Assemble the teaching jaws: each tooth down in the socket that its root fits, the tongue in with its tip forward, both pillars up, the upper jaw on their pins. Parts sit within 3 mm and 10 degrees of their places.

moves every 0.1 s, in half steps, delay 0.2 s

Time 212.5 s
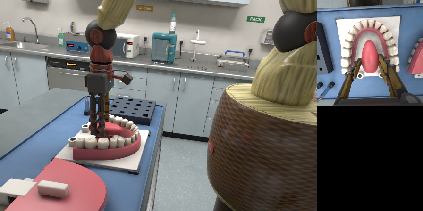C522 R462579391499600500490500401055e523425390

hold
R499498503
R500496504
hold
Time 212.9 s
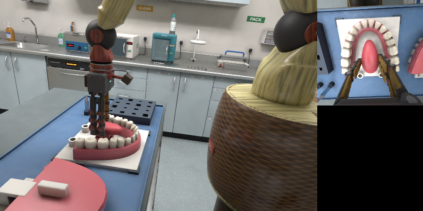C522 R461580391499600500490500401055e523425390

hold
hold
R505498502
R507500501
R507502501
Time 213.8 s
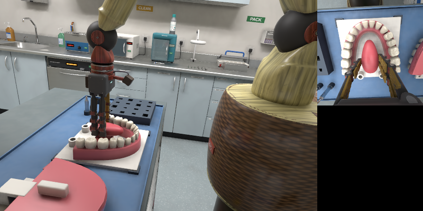C522 R462581391499600500490500401055e522426390

hold
hold
hold
hold
hold
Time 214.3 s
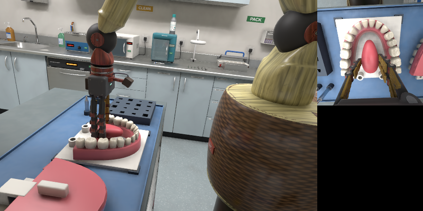C522 R462582391499600500490500401055e522426390

R504494500
hold
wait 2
R504504503
R504512503
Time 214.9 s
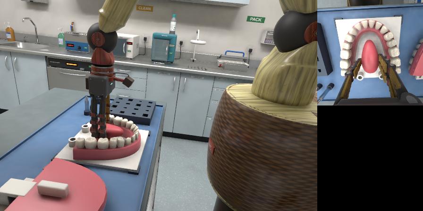C522 R462581391499600500490500401055e522426390

R505514502
R504512500501500497512
R504506500
R504504500500500500500
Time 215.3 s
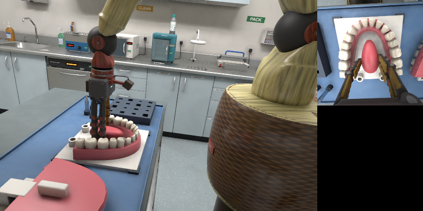C522 R462584391499600500490500401055e521428390

hold
hold
hold
hold
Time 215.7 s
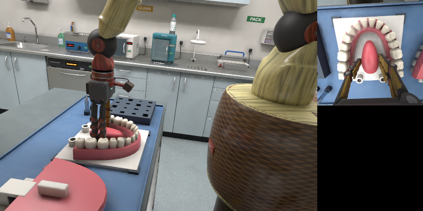C522 R462585391499600500490500401066e520428390

hold
hold
hold
R504474503
R502450504
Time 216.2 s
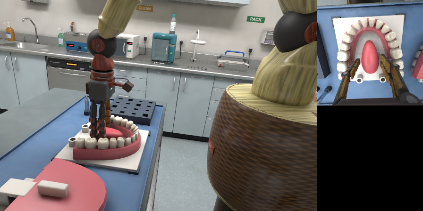C522 R462585391499600500490500401067e520429390

R494422511
R489414523
R471430551
R457462578499500498461
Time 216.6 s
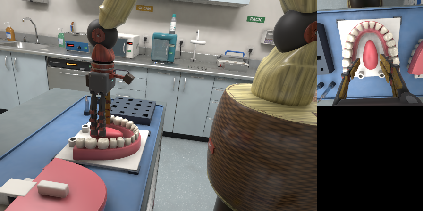C522 R462577392499600500490500401067e525423390

R446488596
R445498599
R446498596
R449494594
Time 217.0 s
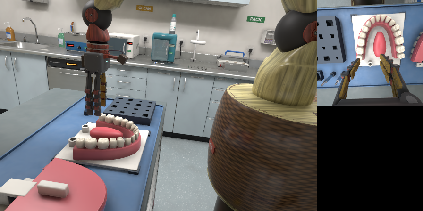C522 R453568408500600499490499401067e523423400

R449494594
R449496593
R447500594
R449502588
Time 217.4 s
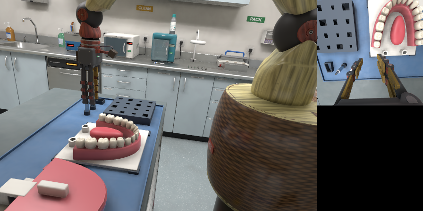C522 R443568425500600499490499401044e519428407

R462512569
R476518542
R492514517
R499502503
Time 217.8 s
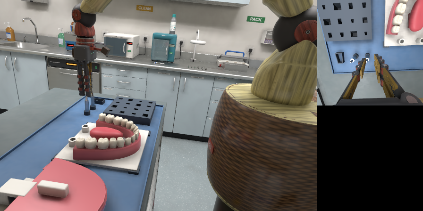C522 R432570444500600499490499401028e512438418

hold
hold
hold
hold
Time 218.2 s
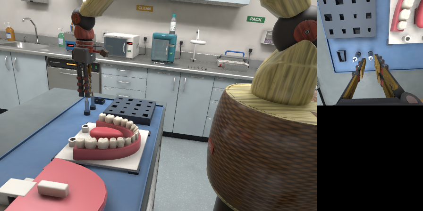C522 R431571445500600500490500401028e511439418

R501498497
R502496495
R502496495
hold
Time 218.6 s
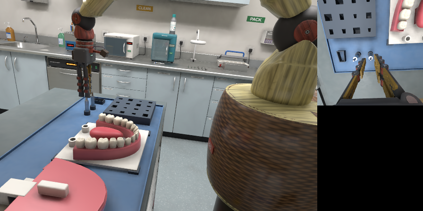C522 R431571445500600500490500401028e511439418

hold
R502512499
R501526497
R501540497
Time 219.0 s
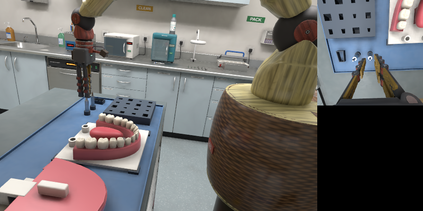C522 R431572445499600500490500401028e511439418

R501540497
R504538498
R504528498501500502472
R502514499
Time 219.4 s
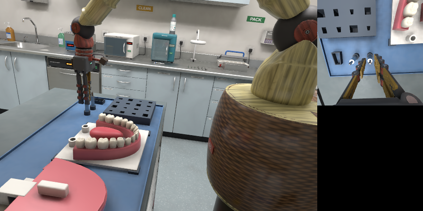C522 R431581445500600500490500401028e508445419

R502506499
R501500497
hold
hold
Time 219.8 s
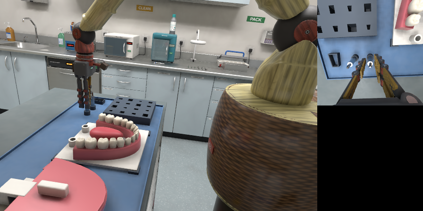C522 R431584445499600500490500401027e508447419

R504496498
hold
hold
hold
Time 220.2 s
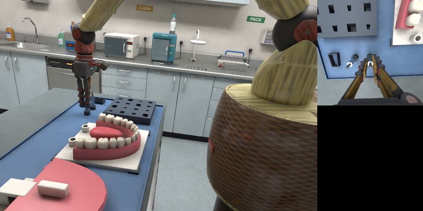C522 R431584445499600500490500401014e508446419

hold
hold
hold
hold
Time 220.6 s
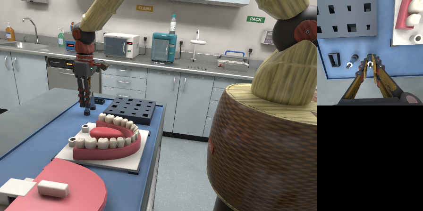C522 R431584445499600500490500401013e508446419

hold
R504472498
R504448494
R504426476
R510426451
R514448423
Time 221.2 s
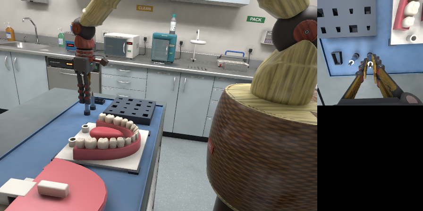C522 R431578444499600500490500401013e509443418

R518476401
R521496393
R518496392499500498500
R521496393
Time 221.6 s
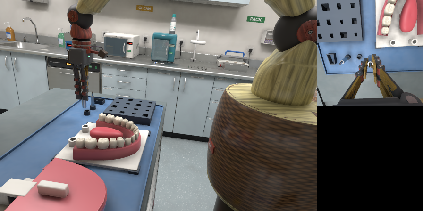C522 R434569425499600501490501401013e514433407

R520496396
R521496395
R521498395
R520500396
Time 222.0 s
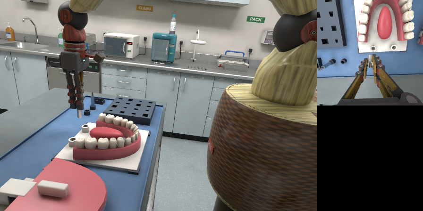C522 R437570403499600501490501401013e515430396

R518504401
R512516428
R509528458
R507524486
